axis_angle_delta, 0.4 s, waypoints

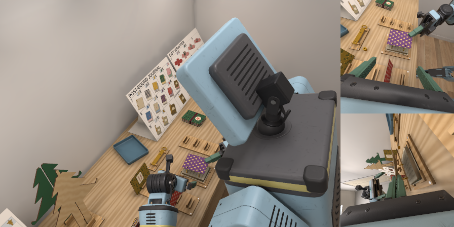R 319 -194 71, 69 70 -21, -10 -19 -98, 1. L 366 -15 130, 0 -70 -71, -100 0 1, 110. Base. Camera 21 598 1056, 40 -66 -64, -89 -46 -7

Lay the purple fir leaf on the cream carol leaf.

right position: 0.0 0.5 -0.8; gripper: 0.0
left position: 0.0 0.0 0.0
base: 0.0 0.0 0.0
